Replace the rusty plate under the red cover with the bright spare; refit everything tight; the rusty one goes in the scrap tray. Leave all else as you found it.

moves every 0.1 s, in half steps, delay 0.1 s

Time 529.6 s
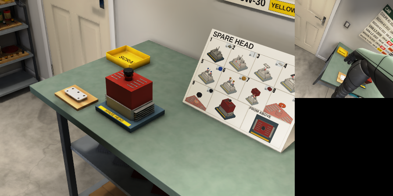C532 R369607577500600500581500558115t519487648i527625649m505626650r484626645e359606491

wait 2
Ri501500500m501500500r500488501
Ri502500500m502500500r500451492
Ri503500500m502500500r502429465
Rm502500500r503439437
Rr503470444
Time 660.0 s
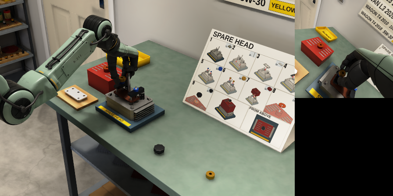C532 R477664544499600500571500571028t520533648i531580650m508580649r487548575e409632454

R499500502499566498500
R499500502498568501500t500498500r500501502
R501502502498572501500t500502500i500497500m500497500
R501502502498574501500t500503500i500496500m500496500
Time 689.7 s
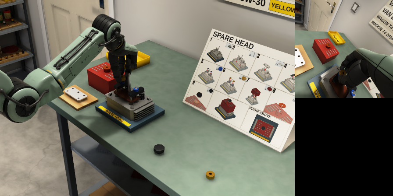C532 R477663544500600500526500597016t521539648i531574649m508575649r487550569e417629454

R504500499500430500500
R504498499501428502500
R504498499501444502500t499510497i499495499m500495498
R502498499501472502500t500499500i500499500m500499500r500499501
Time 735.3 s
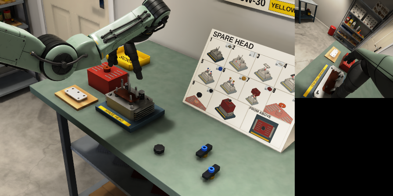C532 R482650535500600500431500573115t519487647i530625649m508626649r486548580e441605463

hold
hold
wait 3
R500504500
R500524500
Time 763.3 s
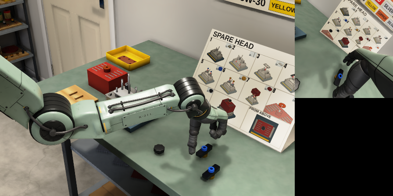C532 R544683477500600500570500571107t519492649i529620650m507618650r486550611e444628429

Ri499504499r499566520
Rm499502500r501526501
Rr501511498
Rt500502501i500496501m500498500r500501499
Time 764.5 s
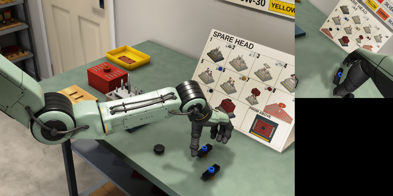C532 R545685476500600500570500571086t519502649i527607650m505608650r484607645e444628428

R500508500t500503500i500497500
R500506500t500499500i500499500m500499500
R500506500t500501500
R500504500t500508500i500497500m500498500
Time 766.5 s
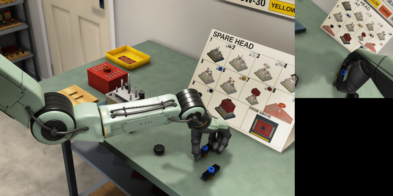C532 R545691476500600500570500571056t518518648i527597650m505590649r484591645e445628428

Rt503513499i499487499m500499500
R500498500t502507499i500490499m500502500
R500482500t502505499i500492499m500503500
R499460502t501503500
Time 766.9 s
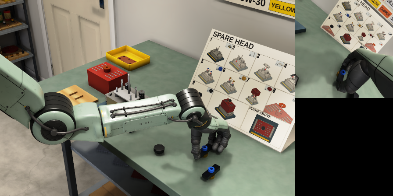C532 R545689476500600500570500571058t519517648i528597650m505591649r484589645e444628428

R490430511t501503500i499494499
R477412523t501506500i499493499
R463412539t501511499i499492499m500499500
R451424550t501515499i500490500m500498500
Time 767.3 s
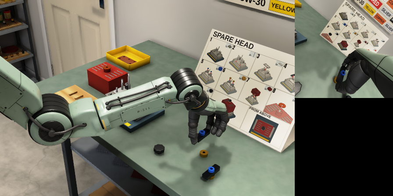C532 R540672480501600500571499571059t519515649i527596650m505592649r484589645e441629430

R441438559499502502500
R435446567i500489499r500499500
R431456570t502509499i499490499
R430464572500500500500t502506499i499491499m500501500
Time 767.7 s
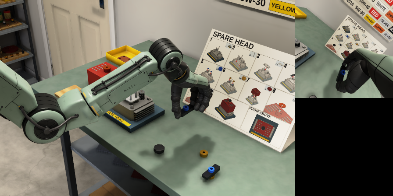C532 R527660494500600500571500570057t519517649i528597650m505590649r484588645e435632436

R428470573t502505499i499493499
R426472573t501504500
R427474575501500502500t500505500m500501500
R429474575501502502500t500509500i500492500
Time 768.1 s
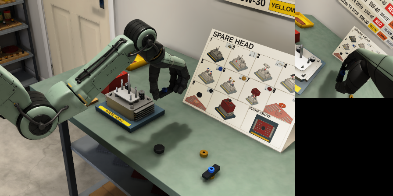C532 R510654511501600500572500570059t520515649i527596650m505591649r484588645e428634442

R428474573t501512499i500491499m500499500
R426476573t501513499
R427478575t501512499i500490499
R429480575t501510499i500491499
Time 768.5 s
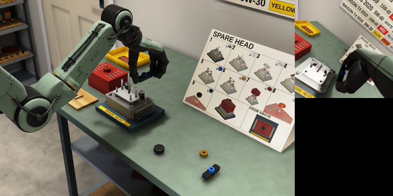C532 R494649527500600500572500569058t519516649i527596650m505591649r484588645e422633450

R428486573t501508499i500492499
R433496567501500502500t501506499i499493499m500501500
R448510553t501505500
R464524534i499494500
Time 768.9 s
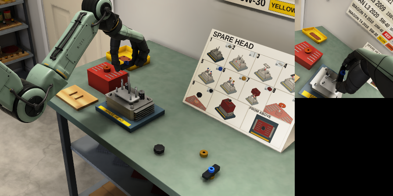C532 R480648542500600500572500569059t519516648i527596650m505591649r484588645e417632457

R481540515t501508500i500493500
R497550503t501511499i500492500m500499500
R502548499t501512499i500491499
R500536500t501511499
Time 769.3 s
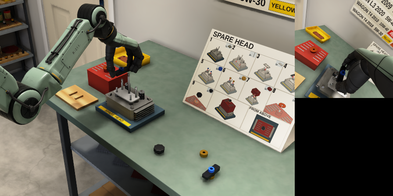C532 R478658544500600500572500569058t519516649i527596650m505591649r484588645e414634455

R499518498t501509499i500491499
R500504500t501507499i500492499
R500498500i500493499m500501500
R500498500500502500500t501506500
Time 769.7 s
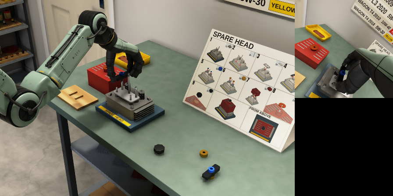C532 R478660544500600500572500569058t519516648i528596650m505591649r484588645e414635454

hold
Rt501507500
Rt502510499i499492499m500499500
R499504498499504498500t502511499
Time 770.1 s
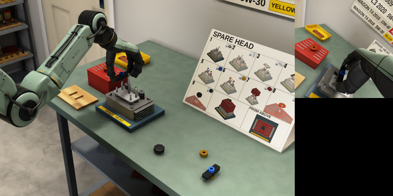C532 R478660544500600500573500568059t519515649i527596650m505592649r484588645e414635454

R499510498499506498500
R499512498499504498500t501509500i500492500
R500512500t501508500
R500510500t501507500i500492500
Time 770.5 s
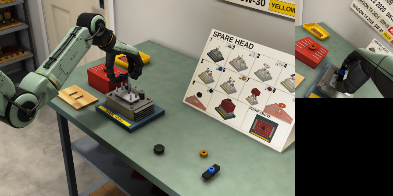C532 R478663544501600500575500566058t520516649i527597650m505591649r484588645e413635454

R500506500i500493499m500501500
Rt500506499
hold
hold
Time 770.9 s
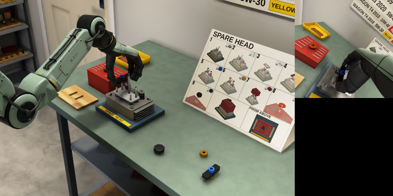C532 R478664544501600500575500566059t519516649i528596650m505592649r484588645e412636454

R500514500t501509499i499492499m500499500
R500528500t501511499i499491499
R500524500
R499514498i500492500
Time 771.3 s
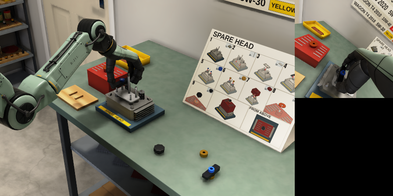C532 R478668544501600499575500566058t519516648i527596650m505591649r484588645e412636453

Rt501509500
R500500500t501508500
Rt501507500i500493499m500501500
Rt501506499
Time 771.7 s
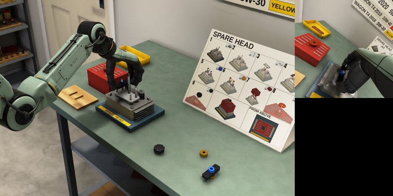C532 R478669544501600500575500566059t519516649i527596650m505592649r484588645e412636452

Rt501505500i500495500
Rt500502500i500498500m500499500
Rt500500501i500501500m500499500
Rt500499500i500501500m500501500r500501500
Ri500501500r500502500
Rt500499499i500501500m500502500
Rt500497500i500503500m500503500r500504500
Rt500494500i500506500m500509500r500509500
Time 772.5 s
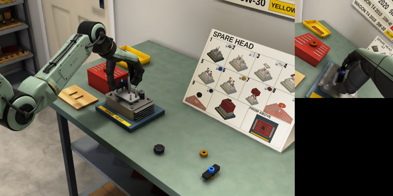C532 R478669544501600500575500566063t519513649i528599650m505593649r484590645e412636452

Rt501493500i500508500m500511500r500514500
Rt501496500i500505500r500513500
Ri500501500m500505500
Rr500503500
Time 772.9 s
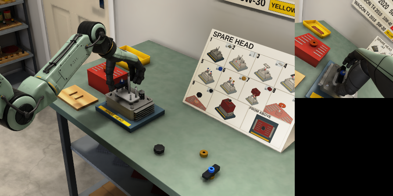C532 R478669544501600500575500566078t519507649i528606650m505604649r484605645e412636452

R500498500
R500486500
R500468500
R500448500
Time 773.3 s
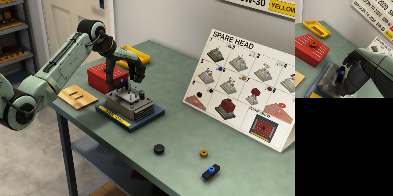C532 R478665544501600500575499566078t520507649i528605650m505605649r484605646e412636453

R499436498
R500436500
R502444499
R511458487
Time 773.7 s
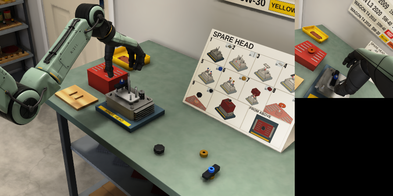C532 R478653544501600500575499566078t520507649i528605650m505605649r484605646e414634456

R523472469
R540488446
R554502428
R560514420
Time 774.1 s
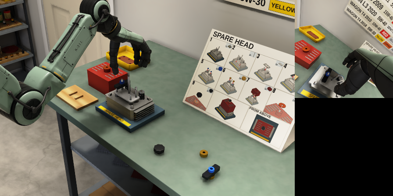C532 R486649533501600500575499566078t520507649i528605650m505605649r484605646e418634452

R560520420501498502500
R558524423
R558524423
R558526421
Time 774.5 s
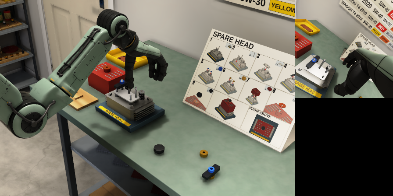C532 R499654515500600500574500567078t520507649i528605650m505605649r484605646e421637443

R560526420
R560528422499498498500
R558528423
R558528423
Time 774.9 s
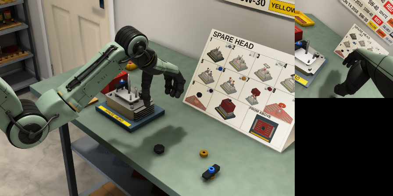C532 R512660498501600500573499568078t520507649i528605650m505605649r484605646e425638435

R558526423498500501500
R558526423
R558528423500498500500
R558528423
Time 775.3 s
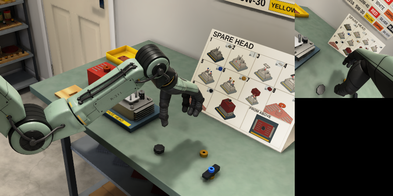C532 R525666480500600500573500569078t520507649i528605650m505605649r484605646e430636429

R558530423
R556532423
R554534424499500498500
R550540429
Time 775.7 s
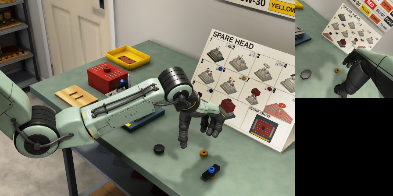C532 R538673463500600500572500569078t520507649i528605650m505605649r484605646e437633422

R546542438
R534540456
R520534474499498498500
R508520490
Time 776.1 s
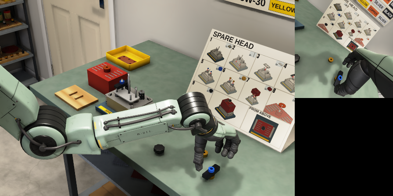C532 R546682453500600500572500570078t520507649i528605650m505605649r484605646e443630419

R500506500
hold
hold
R503512497
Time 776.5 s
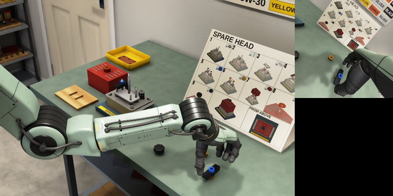C532 R546683452500600500572500570078t520507649i528605650m505605649r484605646e442630419

R507526494t500502500i500499500m500498501r500498500
R505530495t500505500i500495500m500495501r500495500
R501526498t500508500i500492500m500492500r500492500
R498520501t500504500i500490500m500495500r500495500
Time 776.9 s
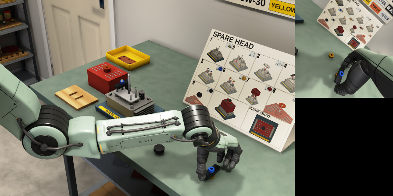C532 R547689451500600500572500570069t520512649i528600650m505600650r484601646e443630418

R498514501t500504500i500496500m500495500r500495500
Rt500504500i500501500m500496500r500496500
Rt500503500i500498500m500499500r500494500
Rt500509499i499493499m500499499
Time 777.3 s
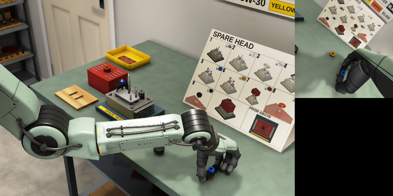C532 R547691452500600500572500570062t520515649i528598650m505595650r484595646e443630418

Rt501515499i499488499m500497499
Rt501517498i499488499m500496499
Rt501519497i500486498m500494499r500498500
Ri500484498r500496500
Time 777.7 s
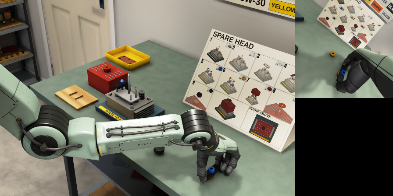C532 R547691452500600500572500570058t519518649i527597650m505592649r484592646e443630418

Rt502517498i500485499
Rt502513499i499487499m500500501
R500498500t502508500i499490499m500502501
R500484500t502505500i499491499m500503501
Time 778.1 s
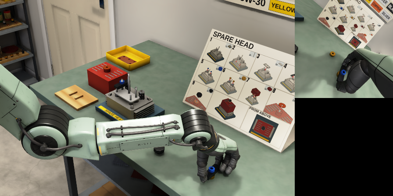C532 R547691452500600500572500570057t518518649i528597650m505590649r484589646e443630418

R497466505t502504500i499492499
R484450525t502503500i499493500m500502500
R467442546
R455442564t501507500i500492500m500499500
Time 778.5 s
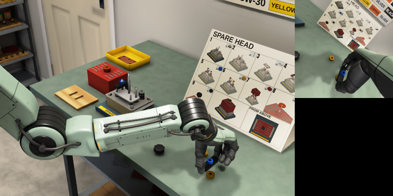C532 R543681457501600500572500570060t520515649i527596650m505593650r484589646e440632420

R448448571t501512499i500490499m500498500
R445454574t501513499
R446458576501502502500m500498500r500499500
R444460579t501510499i500491499m500499500
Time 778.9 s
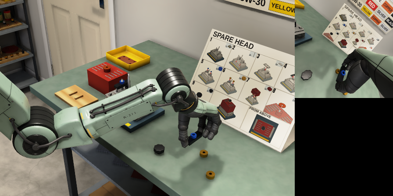C532 R532670473501600500572500569058t520516649i527596650m505591650r484588646e433635426

R444460579t501507499i500493499m500501500
R444462577t500506499
R444464577t500505500i499494499
R444462579
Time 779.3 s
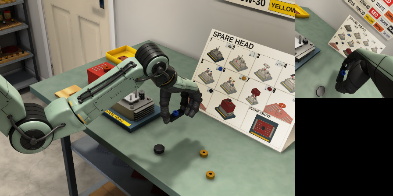C532 R519662490501600500573500569059t519515649i528596650m505592650r484588646e428637433

R444462579t501508500i500493500
R446462578t501510499i500492499m500499499
R444464579t501511499m500499500
R442466579t501510499
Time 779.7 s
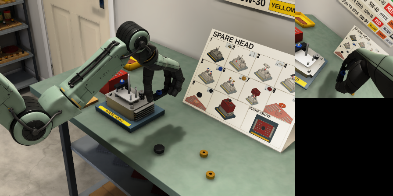C532 R507654508501600500573500569058t519516649i527596650m505591649r484588646e425636440

R442468579t501509499
R446474576t501508499i500492499
R448482571t501507500i500493500
R459500556t501506500m500501500
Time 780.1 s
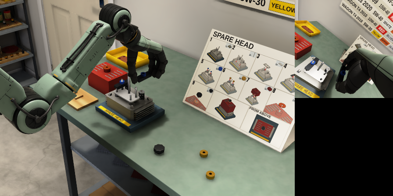C532 R494648525500600500573500569059t519516649i528596650m505591650r484588646e422634449

R473518538
R488538518
R497550503
R499546498i499493499
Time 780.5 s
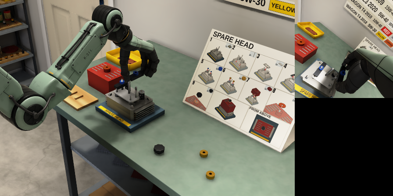C532 R491656530500600499572500569059t519515649i528596650m505592650r484588646e419635449

R501536498t501507499
R500518500
R500506500t501508499i500493499m500499500
Rt502510499i500492499
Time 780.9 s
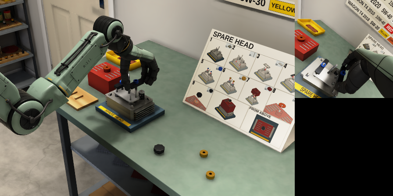C532 R491661530500600500572500569059t519515649i527596650m505592650r484588646e418636448

R499500498500502500500i500491499
hold
Rt501509500i499492500
Rt501508500
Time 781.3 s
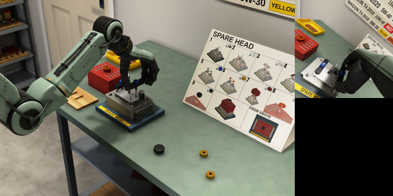C532 R491661530500600500573500568059t520516649i527596650m505591650r484588646e418636448

R501502502499502498500t500507500i500493500
R499508502499506496500t500506500i500493499
R498512501m500501500
R498512501t501505500
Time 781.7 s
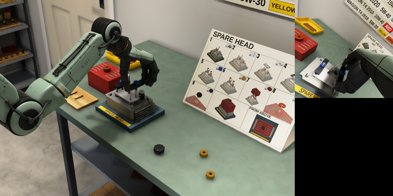C532 R491662530502600499575499566059t520515649i527596650m505591650r484588646e417637448

R500508500
R500506500t501508499
Rt501511499i500492499m500499500
Rt501514498i500491499m500498499
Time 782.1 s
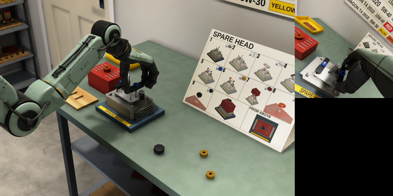C532 R491664530502600499575499566059t520515649i527596650m505592650r484588646e416637447

Rt501512499
Rt501510499i499491499m500499500
R500502500t501507500i499492500m500501501
R500514500t501505500i499493500
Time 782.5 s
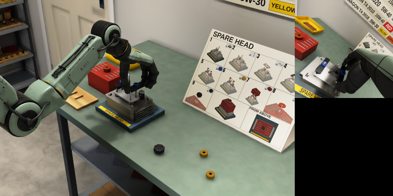C532 R491664530502600499575499566058t520516649i527596650m505591649r484588646e416637447

R500526500
R500522500t501505500m500501500
R500514500i500494499
Rt501505500
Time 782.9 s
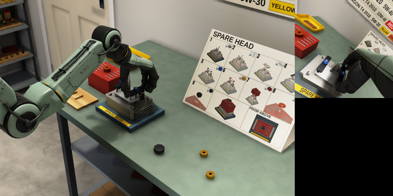C532 R491669531502600499575499566060t520515649i527596650m505592650r484588646e415638447

Rt501507499i500494499
Rt501509499i500493499m500499499
Rt501513499i500491499m500498499
Rt501512499
